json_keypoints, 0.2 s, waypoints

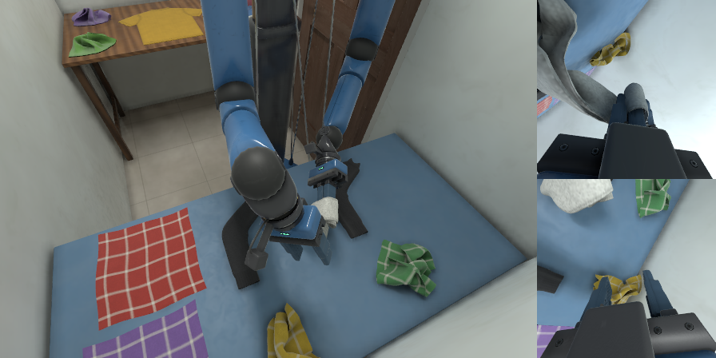R 575 -226 959, 34 35 -87, 61 63 49, 50. L 469 -113 885, 84 -52 -14, 42 47 77, 6. Base. Camera 714 -388 1444, -55 26 -79, 40 92 2
{"right": {"points": [534.0, -267.3, 1063.8, 553.6, -247.6, 942.0, 596.1, -203.7, 976.0]}, "left": {"points": [367.9, -50.0, 901.4, 474.3, -106.7, 895.4, 463.2, -119.2, 874.9]}, "base": [0.0, 0.0, 0.000]}

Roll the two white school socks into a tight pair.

{"right": {"points": [536.8, -261.4, 1063.4, 555.9, -241.5, 941.5, 598.1, -197.2, 975.5]}, "left": {"points": [368.0, -46.5, 900.9, 474.0, -103.2, 893.4, 465.7, -113.0, 877.5]}, "base": [0.0, -0.8, -0.009]}
